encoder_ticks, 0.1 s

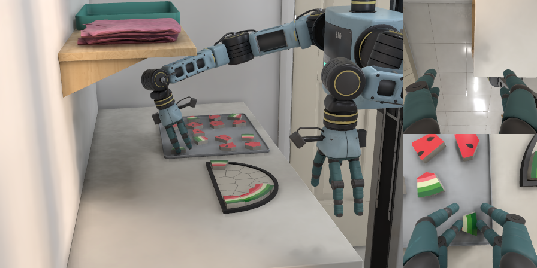R joints 73 29 -85 58 -91 96 121, 512 -218 30, -34 1 -94, 3 100 0, 36, tips 19 -26 131, 19 26 131, -19 20 135, -19 -20 135. L joints 108 117 -100 124 -93 99 -82, 281 480 162, 0 0 -100, 0 -100 0, 112, tips 19 66 131, 19 -66 131, -19 -66 131, -19 66 131. Torso joints 631. Base. Camera 637 1388 602, -11 -94 -32, -99 12 -2
2881,2377,1078,2711,1015,3145,3422,36,19,-26,131,19,26,131,-19,20,135,-19,-20,135,3276,3374,909,3462,988,3179,1116,112,19,66,131,19,-66,131,-19,-66,131,-19,66,131,631,0,0,2048

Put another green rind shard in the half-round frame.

2893,2386,1082,2730,1021,3161,3431,36,19,-26,131,19,27,131,-19,7,132,-19,-7,132,3276,3374,910,3462,988,3180,1116,112,19,66,131,19,-66,131,-19,-66,131,-19,66,131,631,0,0,2048
